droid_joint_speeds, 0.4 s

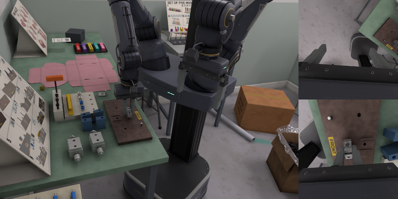R joints -24 51 6 110 -40 36 4, 379 -6 49, 0 0 -100, 87 -49 0, 18. L joints 4 12 -1 93 -21 74 0, 433 318 287, 0 0 -100, 0 -100 0, 110. Torso joints 538. Base. Camera 993 593 633, -67 -53 -52, -66 75 7

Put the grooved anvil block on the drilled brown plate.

[-0.02, 0.09, -0.05, -0.01, -0.04, -0.09, 0.04, 1.00, 0.00, 0.00, 0.00, 0.00, 0.00, 0.00, 0.00, 0.00, 0.000, 0.000, 0.000, 0.000]
